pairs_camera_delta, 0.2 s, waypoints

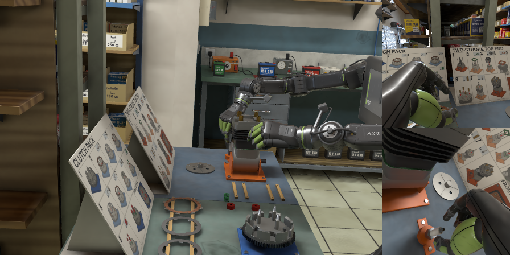R 158 45 1822, -6 96 28, -71 15 -69, 17, tips 15 24 124, 15 70 125, 7 44 74, -10 40 66, -22 39 59. L 189 42 1346, -49 41 77, 84 47 28, 15, tips 15 -26 124, 15 -68 125, 6 -43 74, -10 -40 66, -21 -39 60. Base. Camera 611, 5 -96 -27

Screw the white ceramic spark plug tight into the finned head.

R: position x=-1 y=+13 z=+4 rotation rx=+0.0 ry=-0.1 rz=-0.1 grip=-1 thumb thumb_x=-1 thumb_y=+1 thumb_z=+0 index index_x=+0 index_y=+0 index_z=+0 middle middle_x=+0 middle_y=+0 middle_z=+0 ring ring_x=+0 ring_y=+0 ring_z=+0 little little_x=+0 little_y=+0 little_z=+0 | L: position x=+0 y=+0 z=+0 grip=+1 thumb thumb_x=+0 thumb_y=+0 thumb_z=+0 index index_x=+0 index_y=+0 index_z=+0 middle middle_x=+0 middle_y=+0 middle_z=+0 ring ring_x=+0 ring_y=+0 ring_z=+0 little little_x=+0 little_y=+0 little_z=-1 | base forward=+0 left=+0 turn_left=+0.0
